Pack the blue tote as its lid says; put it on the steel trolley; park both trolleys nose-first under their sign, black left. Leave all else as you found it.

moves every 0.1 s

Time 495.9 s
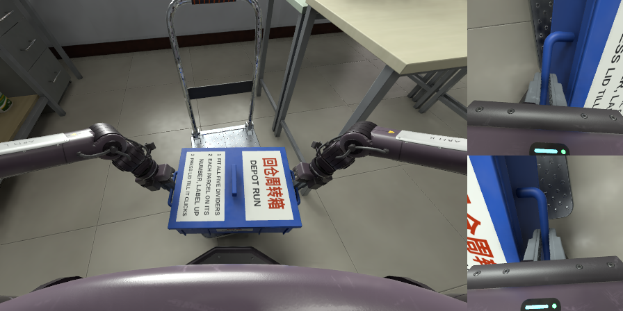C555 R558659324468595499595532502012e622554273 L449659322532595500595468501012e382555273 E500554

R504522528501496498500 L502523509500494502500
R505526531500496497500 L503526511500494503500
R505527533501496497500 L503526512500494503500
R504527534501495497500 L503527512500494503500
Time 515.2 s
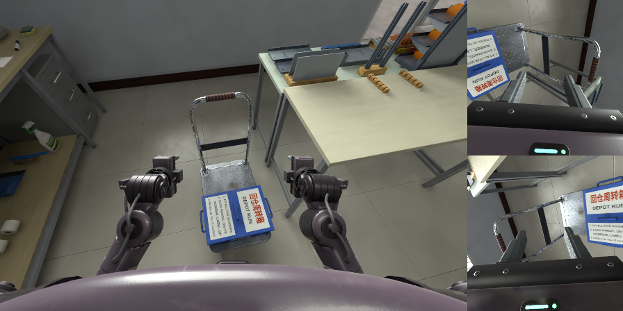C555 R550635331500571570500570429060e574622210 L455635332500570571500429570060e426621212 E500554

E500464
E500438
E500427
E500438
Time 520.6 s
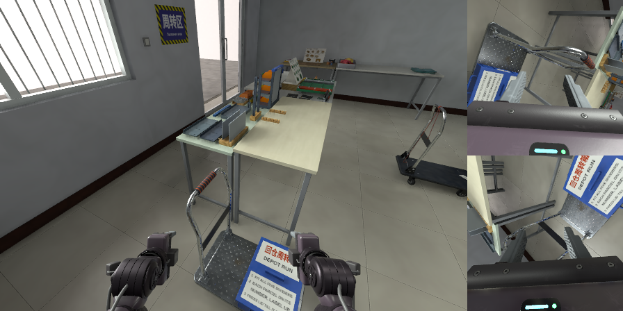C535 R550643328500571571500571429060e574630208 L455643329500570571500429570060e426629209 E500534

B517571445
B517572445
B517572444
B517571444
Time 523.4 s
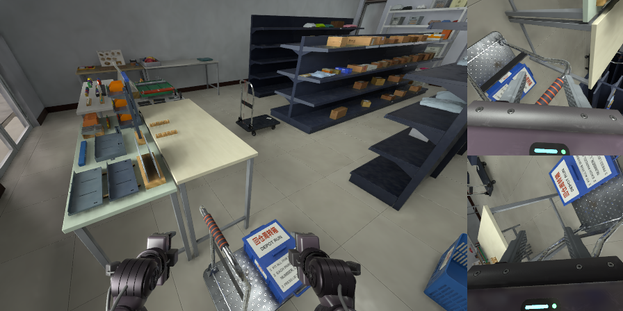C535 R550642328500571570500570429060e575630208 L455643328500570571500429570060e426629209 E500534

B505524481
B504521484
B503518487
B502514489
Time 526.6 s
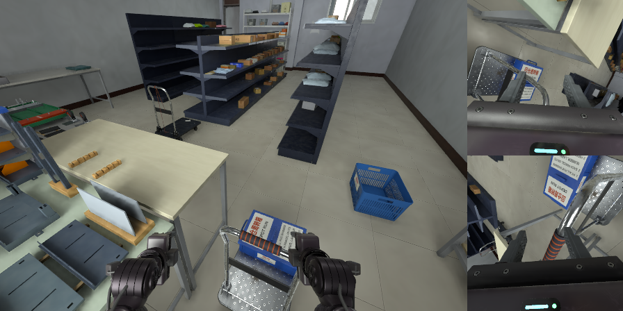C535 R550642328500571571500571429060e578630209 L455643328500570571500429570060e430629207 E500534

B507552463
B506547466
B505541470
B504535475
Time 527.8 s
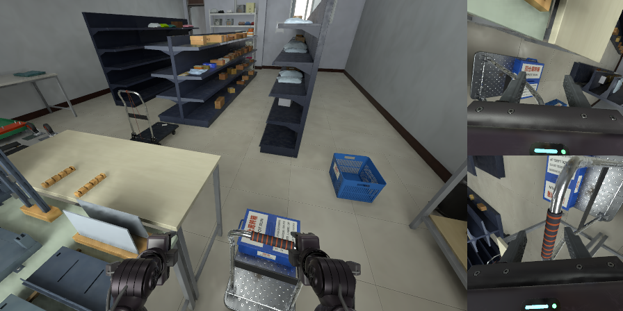C535 R550643328500571570500570429060e574630208 L455643328500570571500429570060e426629208 E500534

R499503499504500500500
R501507499508500500500
R502511497512500500500
R502514496516500500500e498486468
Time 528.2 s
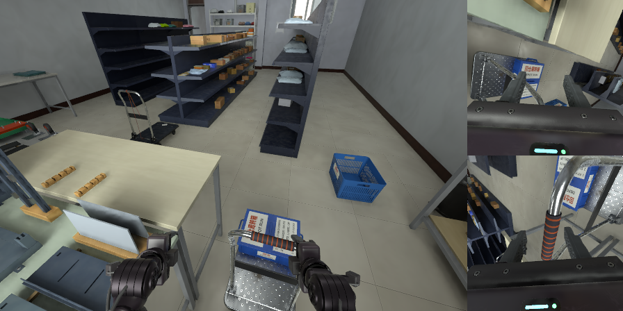C535 R551647327500560580500580440060e572627199 L455643328500570571500429570060e426629208 E500534

R501515496518500500500e502485472
R501514497518500500500e505487480
R501512499517500500500
R501512502517500500500
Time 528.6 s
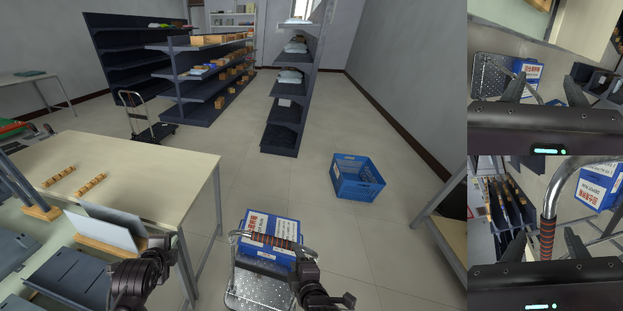C535 R551653327500538593500593462060e573622190 L455643329500570571500429570060e426629209 E500534

R501513512517500500500
R501514523515500500500
R500511530511500500500
R500507530506500500500
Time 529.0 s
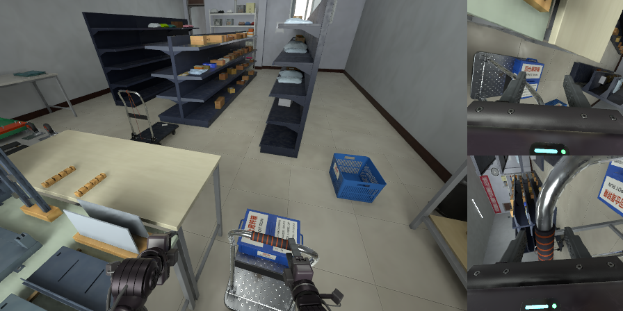C535 R551659338500519598500598481060e572626197 L455643328500571571500429571060e426629209 E500534

R500504525
R500503519501500500500
R500501510
hold
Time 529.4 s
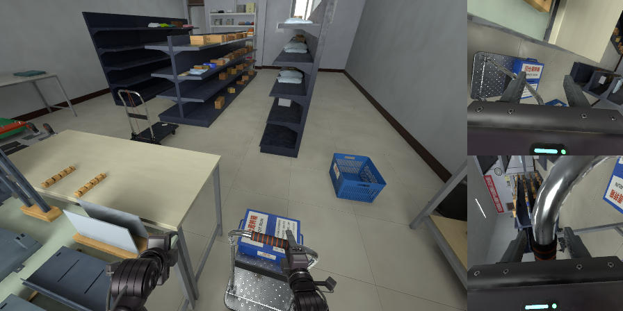C535 R551660345500517599500599483060e571630205 L455643328500570571500429570060e426629208 E500534

R500499499
R500499499500500500460
R500500499500500500460
R500500499500500500460
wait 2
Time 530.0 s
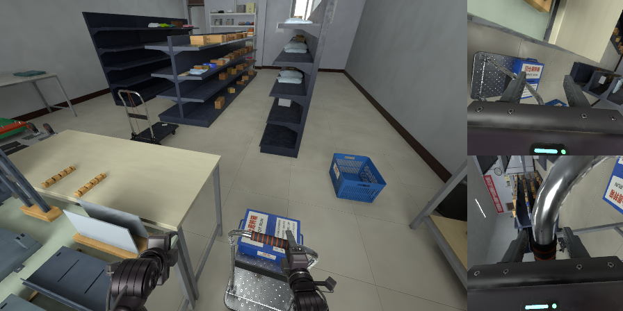C535 R551660345500517599500599483050e571630205 L455643328500570571500429570060e426629209 E500534

R500499499500500500460
R500499499500500500464
hold
hold
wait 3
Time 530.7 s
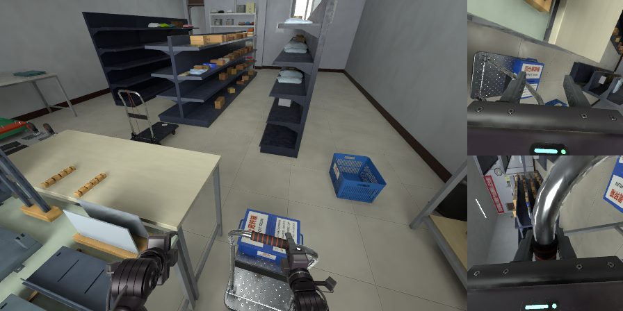C535 R551660345500517599500599483032e571630205 L455643328500570571500429570060e426629209 E500534

B503497501
B507493502
B512489503
B517485503
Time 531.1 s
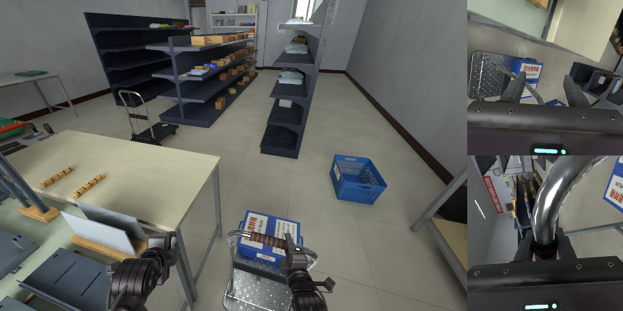C535 R551660345501518598499598482032e570630205 L455643329500570571500429570060e426629209 E500534

B522480504
B527475506
B531472507
B535469508
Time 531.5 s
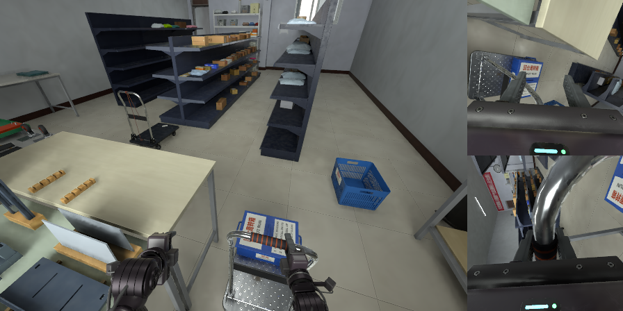C535 R551660345500517599499599483032e569630203 L455643329500570571500429570060e424629208 E500534

B539465509
R503500501499500499500 B542462509
R503501501 B545460510
B547458511
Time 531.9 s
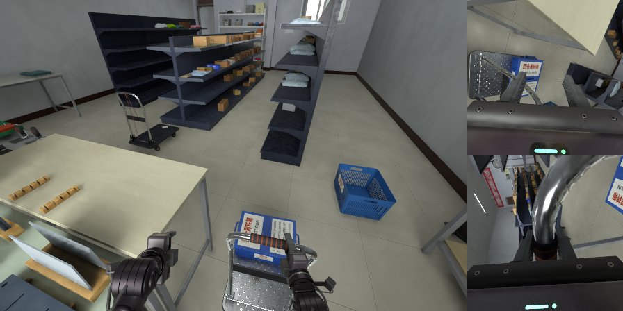C535 R551660345499516599499599484032e569630203 L455643329500570571500429570060e424629207 E500534

B549457511
B551455511
B552454512
B553453512
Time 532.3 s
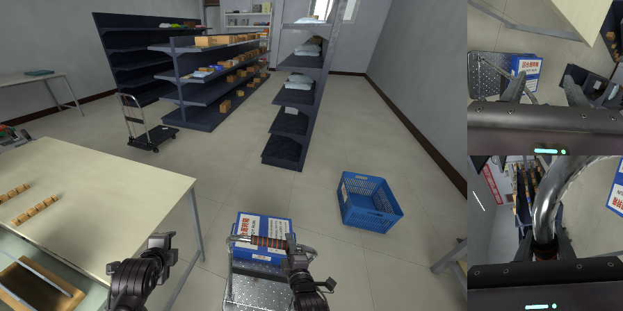C535 R551660345499516599499599484032e569630202 L455643329500570571500429570060e423629207 E500534

B553453512
B553453512
B552454512
B551455512
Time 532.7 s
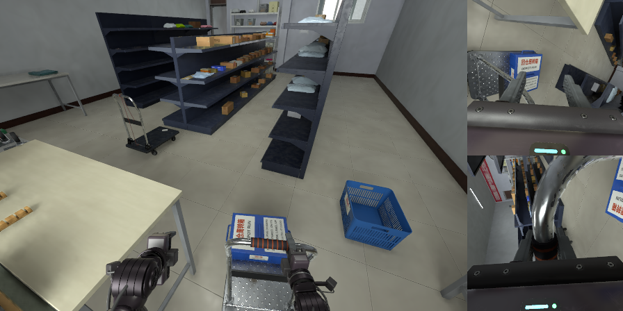C535 R551660345499516599499599484032e568629202 L455643329500570571500429570060e423629206 E500534

B548456511
B546458510
B544461510
B541464509
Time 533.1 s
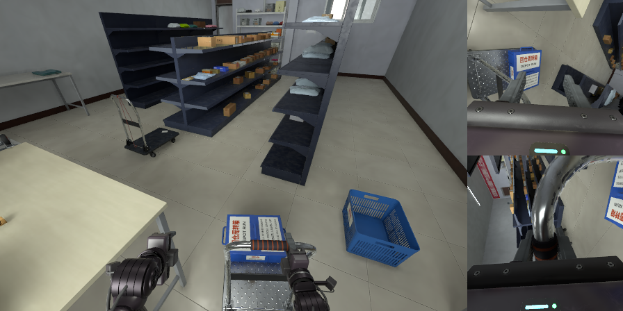C535 R551660345499517599500599483032e569629203 L455643328500570571500429570060e423629207 E500534

B537467508
B534470508
B530473507
B525477506
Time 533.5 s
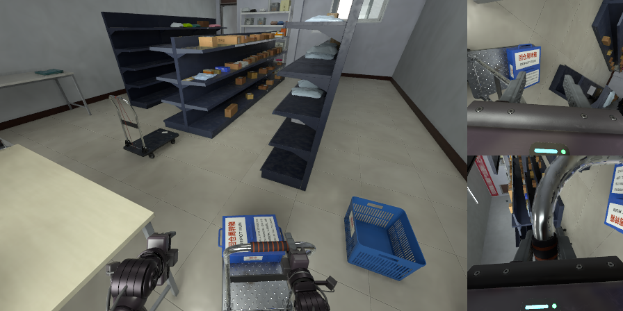C535 R551660344499517598500598483032e570629203 L455643328500571571500429571060e424629207 E500534

B520481504
B515486503
B511491502
B506495502
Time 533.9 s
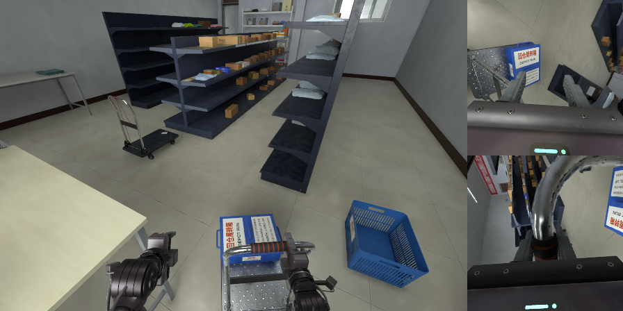C535 R551660345499517598501598483032e571629205 L455642328500570571500429570060e425629208 E500534

hold
hold
R499500499
hold
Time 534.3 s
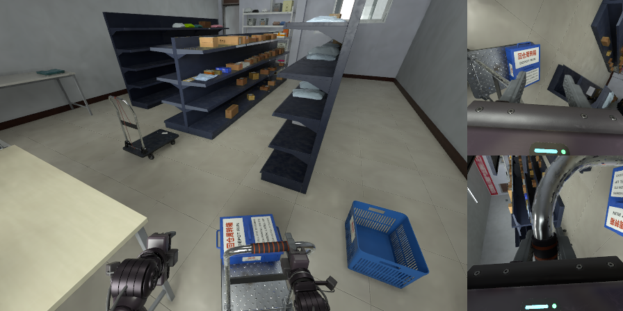C535 R551660345499517598501598483032e572629206 L455642328500570571500429570060e426629209 E500534

hold
hold
hold
R500499499500500500500
B503499501
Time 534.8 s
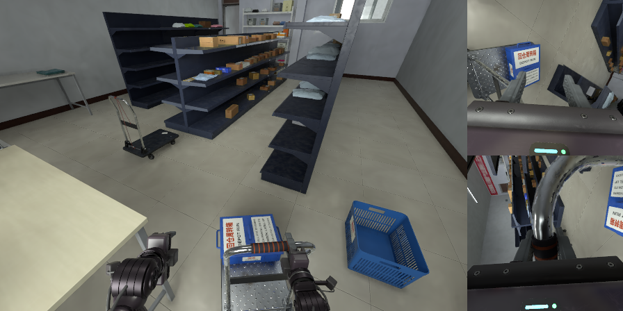C535 R551660345499517598501598483032e572629205 L455643328500570571500429570060e426629209 E500534

B508498502
B515496503
B521494505
B527493507
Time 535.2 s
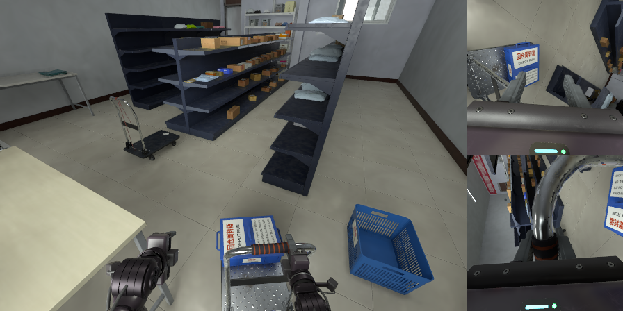C535 R552660344499518598501598482032e571629204 L455642329500570571500429570060e425629209 E500534

B533491508
B539490509
B543489510
B547488511
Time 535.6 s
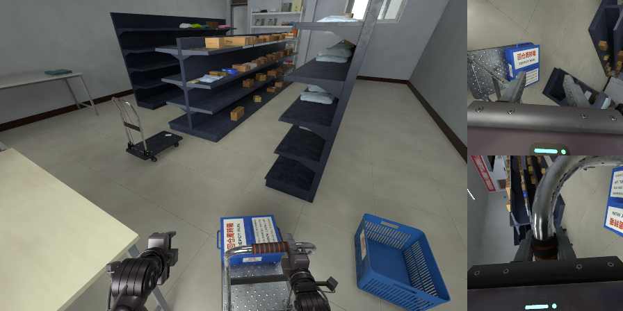C535 R552660345500518598501598482032e571629203 L455642329500570571500429570060e425629207 E500534

B551486512
B555485513
B558485513
B560484513
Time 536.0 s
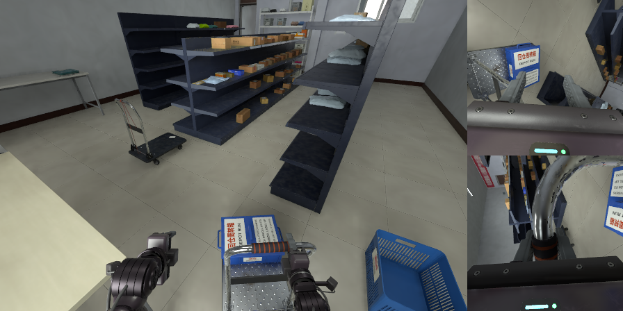C535 R552660345500518598501598482032e570629202 L455642329500570571500429570060e425629206 E500534

B562484514
B563484515
B563483515
B563483515
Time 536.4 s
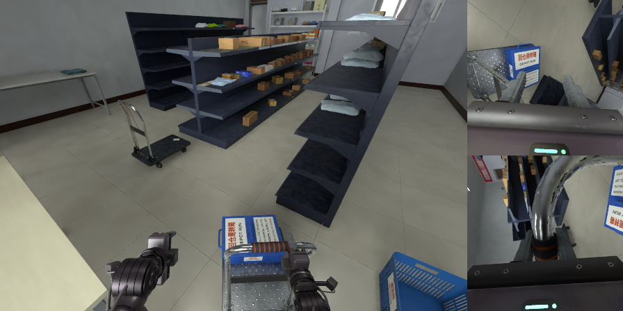C535 R552660345501518598500598482032e570629201 L455643329500570571500429570060e425629206 E500534

B562484514
B561484514
B558484514
B556485513
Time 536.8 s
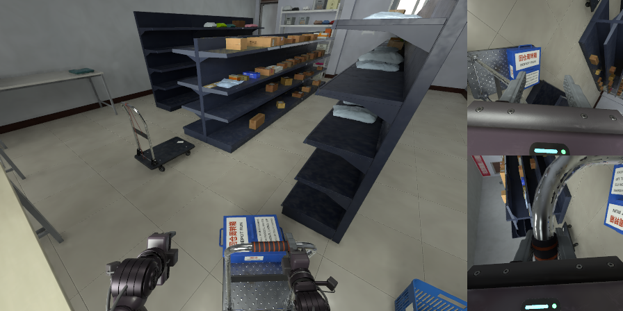C535 R552660344501518598500598482032e570629201 L455643328500571571500429571060e425629206 E500534

B553487512
B548488511
B544488510
B540489509
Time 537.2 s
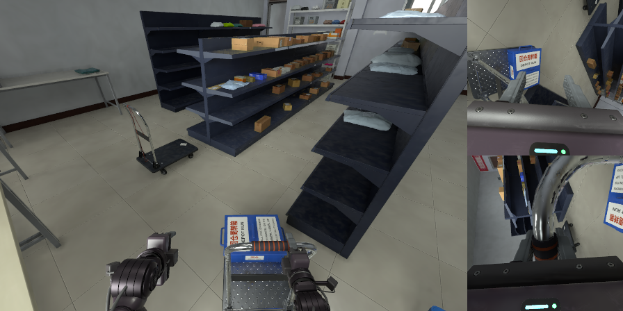C535 R552660344501518598500598482032e570629202 L455643328500571571500429571060e425629206 E500534

B534491508
B528492507
B523494505
B517495504
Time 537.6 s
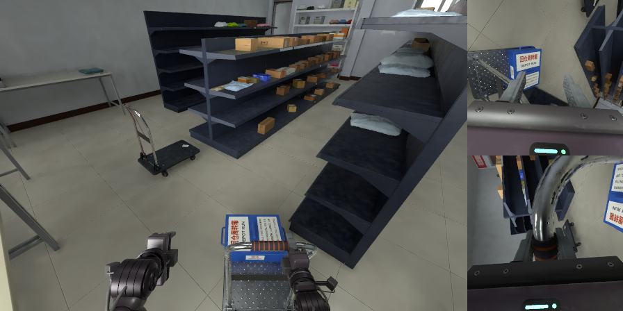C535 R552660344501518598500598482032e570629203 L455643328500571571500429571060e425629207 E500534

B510497503
B504499501
hold
hold
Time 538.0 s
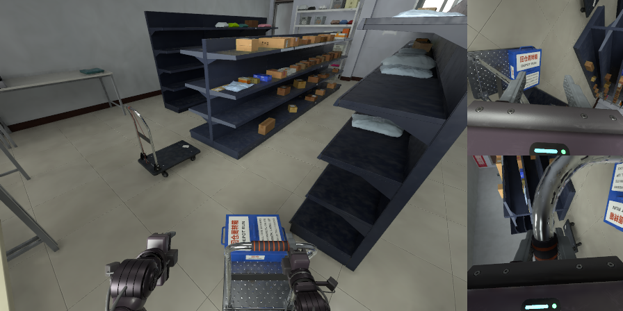C535 R552660344500517599500599483032e571629205 L455642328500570571500429570060e425629208 E500534

hold
hold
R500500500500500500500
B503501499
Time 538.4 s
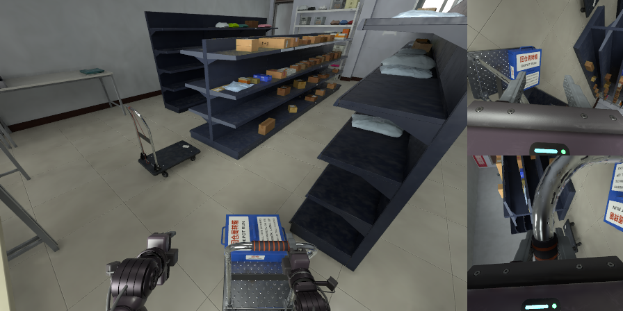C535 R552660345500517598500598483032e571629205 L455643328500570571500429570060e426629209 E500534

B508504498
B515507497
B522509496
B528512494
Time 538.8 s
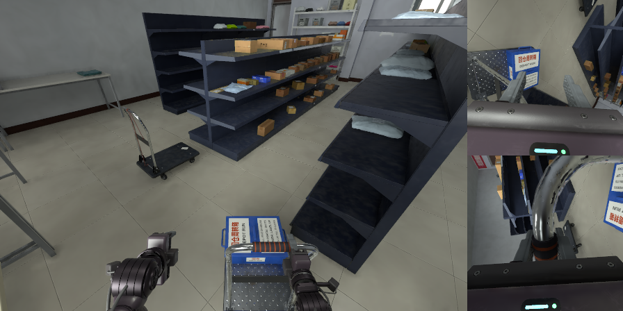C535 R552660345500518598500598482032e572629205 L455642329500570571500429570060e426629208 E500534

B533514493
B538517492
B543519491
B548521490
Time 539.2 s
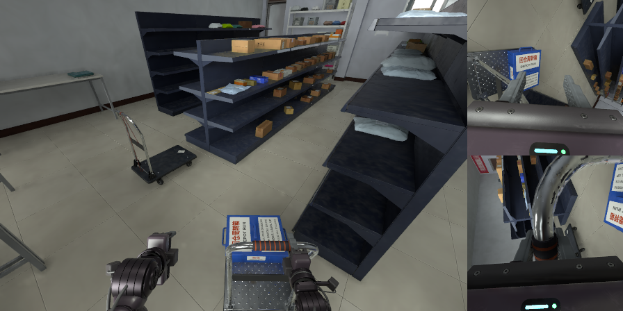C535 R553660345501518598500598482032e572630203 L455642329500570571500429570060e427629206 E500534

B551522489
R495500501 B555523489
B558525488
B561526487
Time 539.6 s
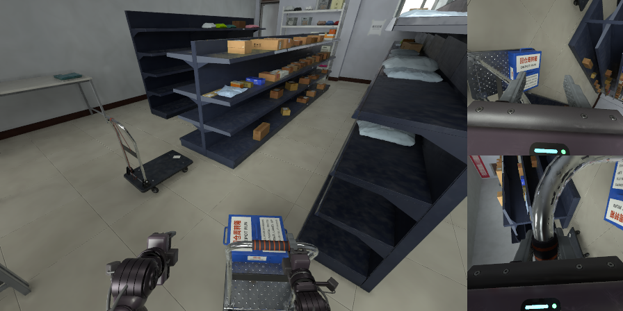C535 R552660345501517598499598483032e572630203 L455642329500570571500429570060e427629205 E500534

B562527487
B563527487
B563527486
B564527486
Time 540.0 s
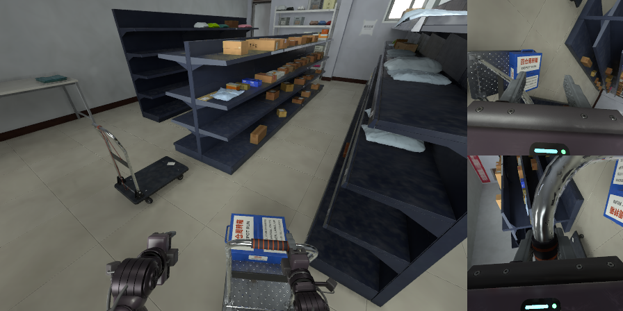C535 R552660345501518598499598482032e573630202 L455643329500570571500429570060e428629205 E500534

B563526486
B561526487
B559525487
B556524488
